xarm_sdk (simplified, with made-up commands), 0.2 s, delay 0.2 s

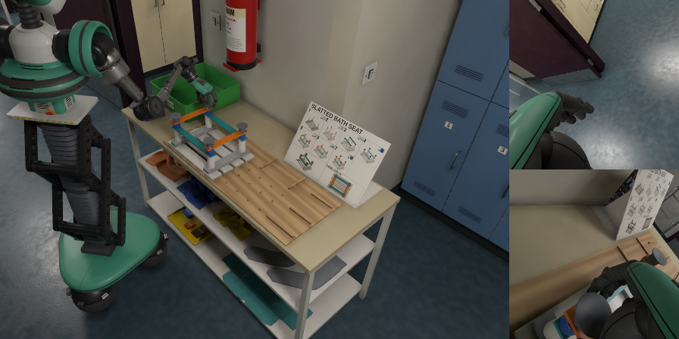R 375 -509 176, 0 0 -100, -18 -98 0, 49, tips 15 13 124, 24 78 125, 7 77 125, -10 40 61, -22 39 55. L 329 378 331, 0 0 -100, -100 -1 0, 96, tips 15 12 123, 21 -106 124, 4 -106 125, -13 -107 122, -28 -104 102. Base. Camera -1293 -977 1220, 76 10 -65, 15 -99 2
right.set_servo_cartesian([374.9, -508.8, 176.0, 180.0, -0.1, -10.4])
right.set_gripper_position(435)
right.move_thumb(15.1, 13.1, 124.3)
right.move_index(24.1, 77.8, 125.3)
right.move_middle(6.6, 76.6, 125.3)
right.move_ring(-9.8, 40.4, 61.2)
right.move_little(-21.8, 39.4, 55.1)
left.set_servo_cartesian([328.9, 378.4, 330.9, 179.7, -0.2, -89.5])
left.set_gripper_position(850)
left.move_thumb(15.1, 12.0, 123.1)
left.move_index(21.1, -105.7, 124.2)
left.move_middle(4.0, -106.2, 125.3)
left.move_ring(-12.5, -106.9, 121.5)
left.move_little(-28.1, -104.4, 102.2)
base.move(0.0, 0.0, 0.0)

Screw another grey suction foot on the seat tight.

right.set_servo_cartesian([374.6, -508.5, 175.1, 180.5, 0.0, 21.1])
right.set_gripper_position(419)
right.move_thumb(15.1, 16.1, 124.3)
right.move_index(23.9, 78.0, 125.3)
right.move_middle(6.5, 77.9, 125.5)
right.move_ring(-9.8, 40.5, 64.1)
right.move_little(-21.8, 39.6, 57.6)
left.set_servo_cartesian([328.7, 378.3, 331.1, 179.7, -0.2, -89.5])
base.move(0.1, 0.1, 0.0)
